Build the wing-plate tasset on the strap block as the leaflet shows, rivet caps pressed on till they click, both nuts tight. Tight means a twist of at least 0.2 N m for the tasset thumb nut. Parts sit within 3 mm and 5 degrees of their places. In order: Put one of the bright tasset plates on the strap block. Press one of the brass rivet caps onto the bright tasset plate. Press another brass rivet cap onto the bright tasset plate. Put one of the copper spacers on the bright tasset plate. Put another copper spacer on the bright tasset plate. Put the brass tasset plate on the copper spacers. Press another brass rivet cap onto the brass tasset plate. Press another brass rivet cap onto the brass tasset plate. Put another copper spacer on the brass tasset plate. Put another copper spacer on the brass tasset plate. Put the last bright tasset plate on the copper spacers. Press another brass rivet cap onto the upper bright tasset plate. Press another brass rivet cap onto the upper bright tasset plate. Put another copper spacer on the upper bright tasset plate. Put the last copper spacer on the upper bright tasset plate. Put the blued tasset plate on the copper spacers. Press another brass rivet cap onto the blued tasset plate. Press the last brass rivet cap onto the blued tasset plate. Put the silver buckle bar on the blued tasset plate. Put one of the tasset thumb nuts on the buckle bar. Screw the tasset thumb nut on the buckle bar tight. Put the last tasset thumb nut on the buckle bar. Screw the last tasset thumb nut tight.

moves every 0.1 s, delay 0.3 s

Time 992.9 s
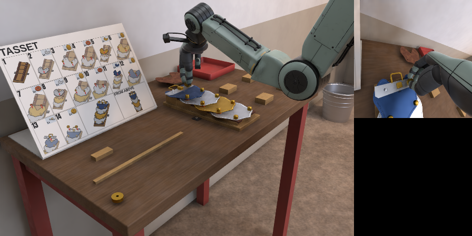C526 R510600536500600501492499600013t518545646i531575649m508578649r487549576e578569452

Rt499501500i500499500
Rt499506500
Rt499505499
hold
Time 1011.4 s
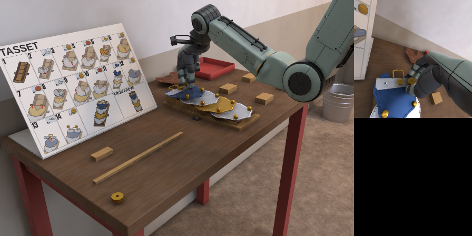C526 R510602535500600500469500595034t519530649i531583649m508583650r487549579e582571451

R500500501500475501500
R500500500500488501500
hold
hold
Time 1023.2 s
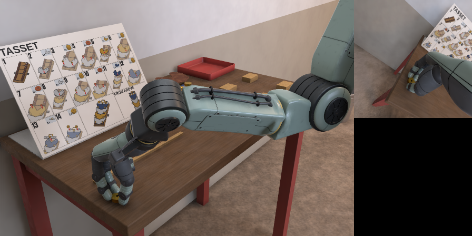C526 R468614396500600500424500565016t520538649i531572650m508573650r487549572e572570413

R505485522500498500500
R509486538500495500500r500502498
R511489548500493500500
R512492553500493500500
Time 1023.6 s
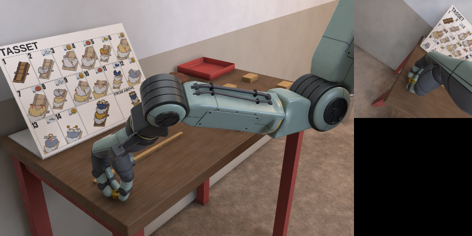C526 R469610399500600500424500565016t520538649i531572650m508573650r487550569e574570415

R512494553500493500500
R512494552500492500500
R512494553501492500500
R512494553501492500500
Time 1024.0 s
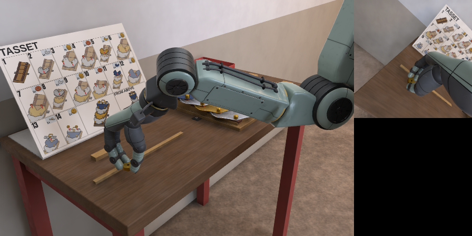C526 R474605420500600500418500557016t520538649i531572650m508573650r487552567e583574423

R512494553500491500500
R512494553500491500500
R512494553501491500500
R512494552501491500500
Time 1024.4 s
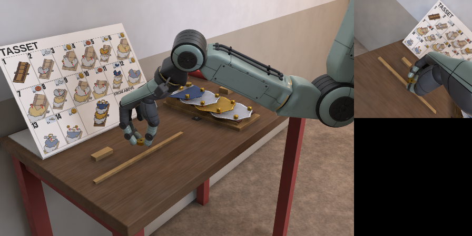C526 R479603443500600500411500545016t520538649i531572650m508573650r487552567e589575429

R511494553501491500500
R511494553501491500500
R512494553501492500500
R512494552501492499500
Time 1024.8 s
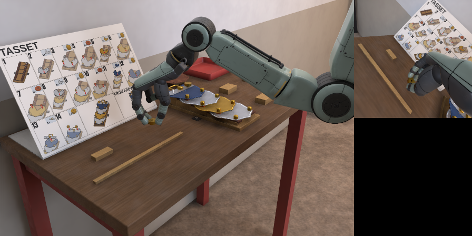C526 R485600467500600499405500532016t520538649i531572650m508573650r487552567e589575435

R512494552501492499500
R512494553500492500500
R512494553500493500500t500510497
R511495550500494500500
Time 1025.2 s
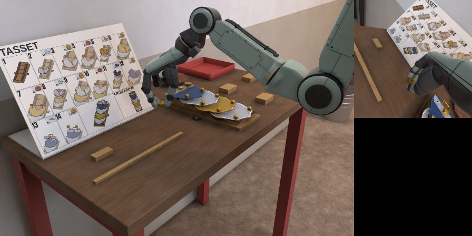C526 R490598490500600500402500519016t520538649i531572650m508573650r487552567e584573444

R510497543501495499500
R508500534501496499500
R504503521
R502505510
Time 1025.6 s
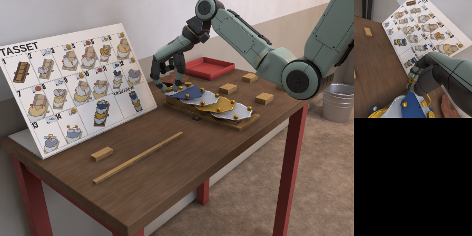C526 R494596510500600500400500509016t520538649i531572650m508573650r487552567e580569455

R501504503
hold
hold
R500502499500500501500
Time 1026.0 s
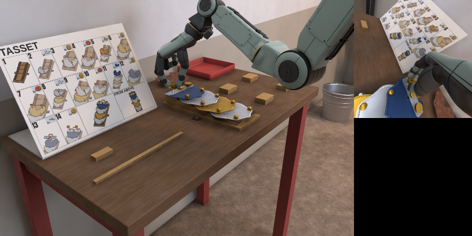C526 R497597521501600500400501505016t520538649i531572650m508573650r487552567e579567461

R500504499
R501505500
R501504500
R500503500
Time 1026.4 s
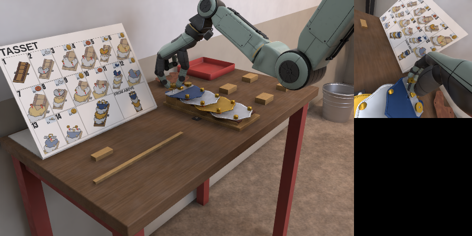C526 R497598521500600500400500506016t520538649i531572650m508573650r487552567e579567461

R500502500
R500501500
hold
hold
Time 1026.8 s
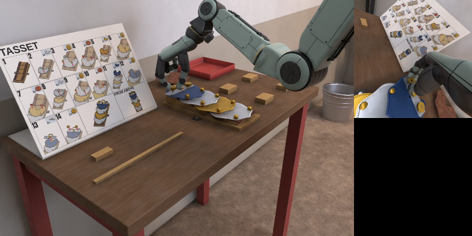C526 R497599521500600500400500506016t520538649i531572650m508573650r487552567e579567460

R500502500
R500503500
R500503500
R500502500500501500500
R500501500500508500500
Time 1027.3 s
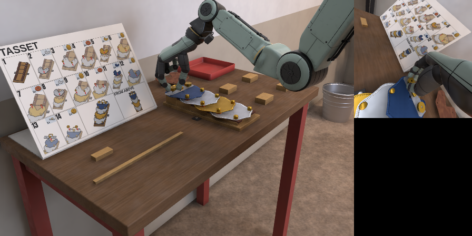C526 R497600521500600500400500506016t520538649i531572650m508573650r487552567e580567460

R500501500500515500500
R500501500500517500500
R500501500500518500500
R500501500500518500500
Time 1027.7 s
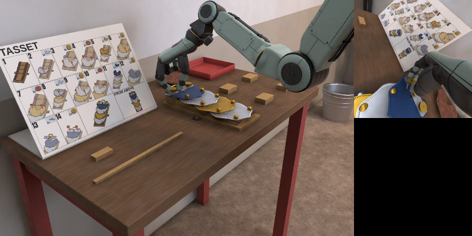C526 R497601521500600500401500514016t519537649i531572650m508573650r487552567e581569458

R500501500500518500500
R500501500500518500500
R500501500500518500500
R499501500500518500500
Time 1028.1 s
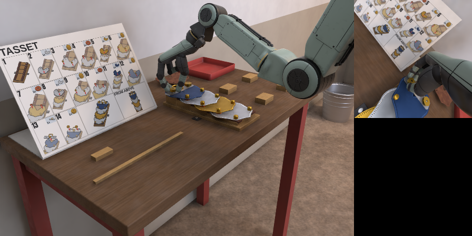C526 R497601521500600500407500537016t519537649i531572650m508573650r487552567e582570454

R500501500500517500500t500508498i500497499m500496498
R500501500501510499500t500503500i500499500m500499500
Rt501500500i500501500m500501500
R500501500500500500500t500499500
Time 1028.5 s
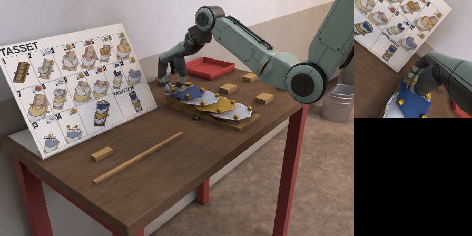C526 R497601521499600500423500564016t519537649i531572650m508573650r487552567e583571449

R500501500i500501500m500501500
Rt500499500i500501500m500501500
Rt500497500i500503500m500503500
Rt500493500i499508500m500509500r500498504
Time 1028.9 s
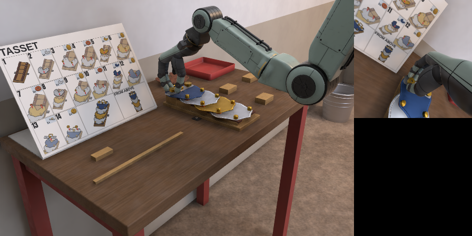C526 R497601521500600500427499568020t519535649i531573650m508574650r487552567e583571449

Ri499508500m500508500r500497507
Rt501497500i500505500m500505500r500497508
Rm500501500r500499507
Rt500501500r500499505
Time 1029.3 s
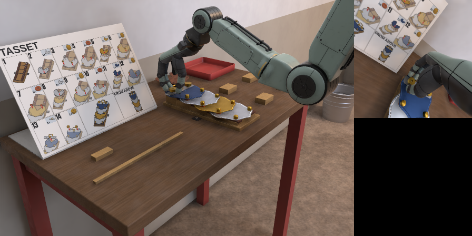C526 R497601521500600500427500568033t519530649i530581650m508582650r487550571e583571449

Rr500500504
hold
hold
R498499503
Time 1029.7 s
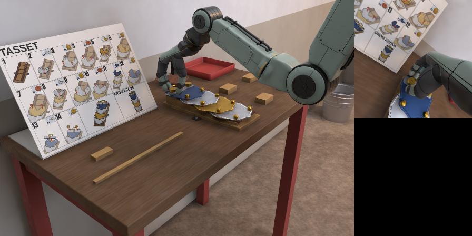C526 R497601521500600500427500568034t519529649i531582650m508583650r487548578e583571449

R494498505
R490499503
R486500500
R485500501t502503499
R486500504t502507499
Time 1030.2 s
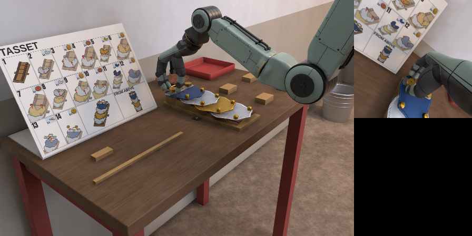C526 R496601522500600500427500568034t519529649i531582650m508583650r487549580e582571450

R488499509t502509499
R493500513t500511498
R499500515t497511498
R505499514t494508498
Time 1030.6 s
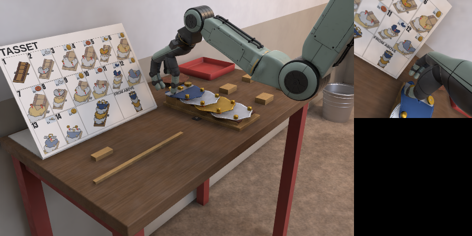C526 R489601522500600500427500568041t521523650i531582650m508583650r487549580e577569453

R510499512t491505499
R513500509t491499500
R514501502t495497501
R513501496t496494501
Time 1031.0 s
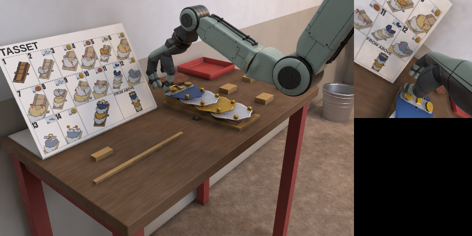C526 R489601528500600500427500568027t523537647i531582650m508583650r487549580e576568455

R510500491t499493501
R507501488t501491502
R501501486t503491502
R496501486t505492502
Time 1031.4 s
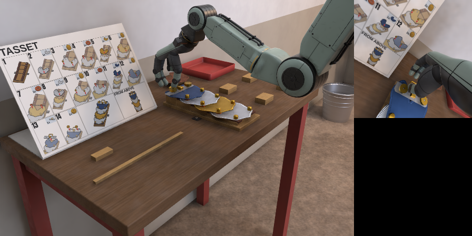C526 R494601529499600500427499568026t515538647i531582650m508583650r487549580e579569454

R491500488t507495501
R487500492t508499501
R485500498t507502500
R486500504t505505500
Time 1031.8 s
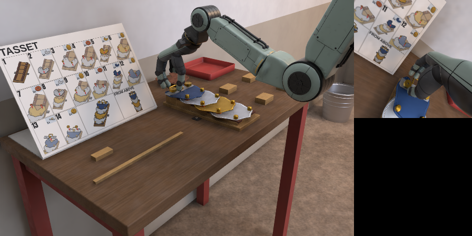C526 R495601524500600500427499568037t513527649i531582650m508583650r487549580e581570451

R489500509t502506499
R494500512t500508499
R499499514t497509499
R504499514t495508499
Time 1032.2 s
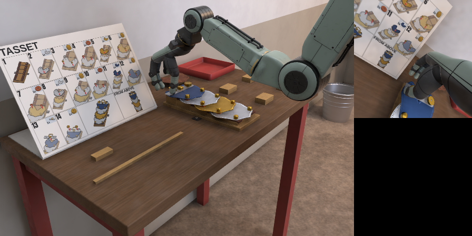C526 R489601523500600500427500568041t523523650i531582650m508583650r487549580e577569453

R509500512t492506499
R514500509t489502499
R515500503t489497500
R515501496t491494500
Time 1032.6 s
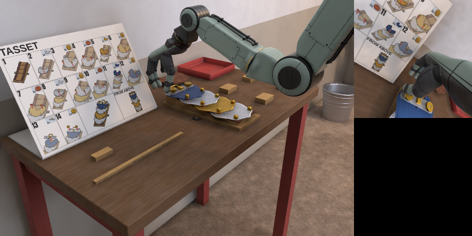C526 R488601527500600500427500568032t529531649i531582650m508583650r487549580e576568455

R512501491t494490501
R508501488t498489502
R502501486t501489502
R497501486t503491502
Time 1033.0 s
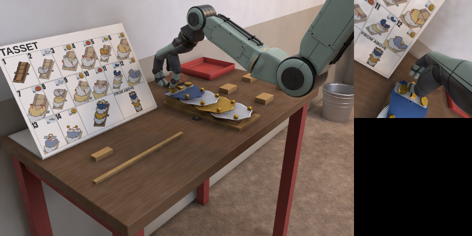C526 R494601529499600500427499568025t517539647i531582650m508583650r487549580e579569454

R491501488t506494501
R488501492t507499501
R487501498t506502500
R487500504t505506500
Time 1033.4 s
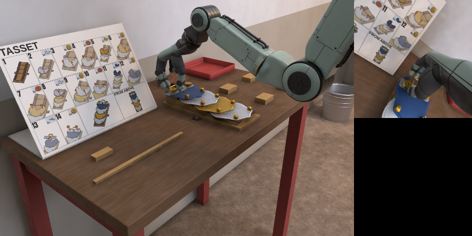C526 R495601523499600500427499568039t513525649i531582650m508583650r487549580e580570451

R490499509t503507500
R493500512t501510499
R499500514t498511499
R504500514t495509499
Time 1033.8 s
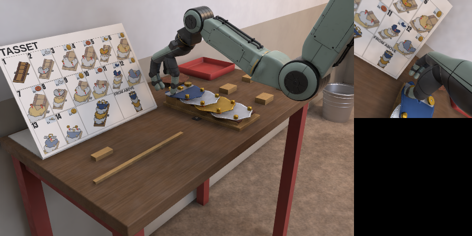C526 R490601522500600500427500568043t521521649i531582650m508583650r487549580e578569452

R510500512t492506499
R514500509t490501499
R515501502t491497500
R514502496t494494501
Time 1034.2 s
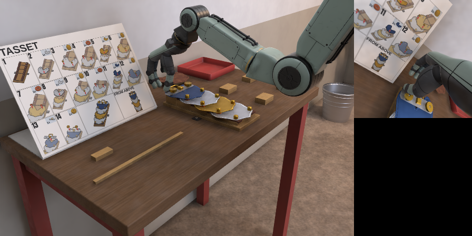C526 R489601528500600500427500568029t526535648i531582650m508583650r487549580e576568455

R512501491t496491501
R508501488t499489502
R503502486t502489502
R497502485t504490502
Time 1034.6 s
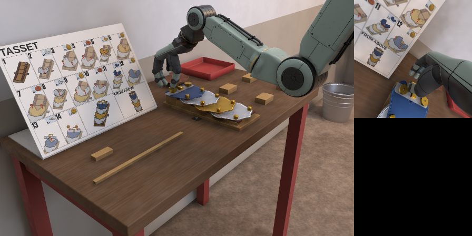C526 R494601529499600500427499568025t516539647i531582650m508583650r487549580e578569454

R492501488t507494501
R488501492t508499501
R486501498t508503500
R487500503t506506500
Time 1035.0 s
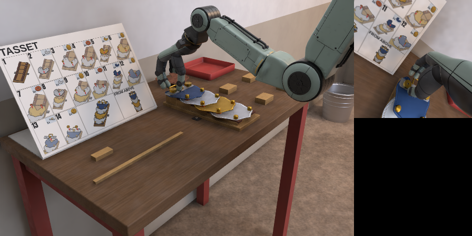C526 R495601524499600501427499568037t512526649i531582650m508583650r487549580e581570451

R490499508t503508499
R494500512t500509499
R499500514t498509499
R504500514t495508499
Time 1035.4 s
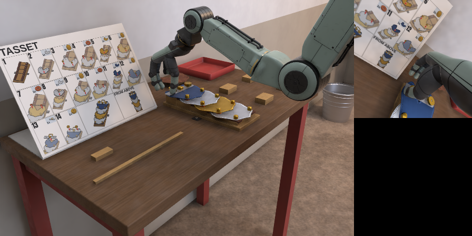C526 R489601523500600500427500568041t523522650i531582650m508583650r487549580e577569453

R510500512t492505499
R514500508t491501499
R515501501t492497500
R514502496t494494501
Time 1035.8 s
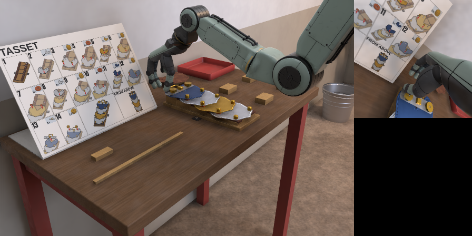C526 R488601527500600500427500568031t527533648i531582650m508583650r487549580e575568455

R512501491t495490502
R508501488t499489502
R503502486t502488502
R498502485t504489502
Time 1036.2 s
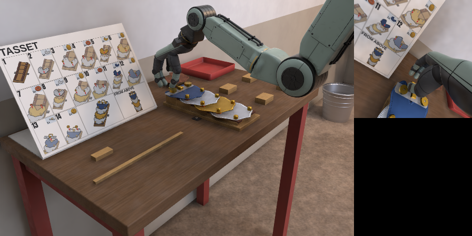C526 R494601529499600500427499568025t517539647i531582650m508583650r487549580e578569454

R492502487t507493502
R488502492t508498501
R487501498t506502500
R488500503t504505500
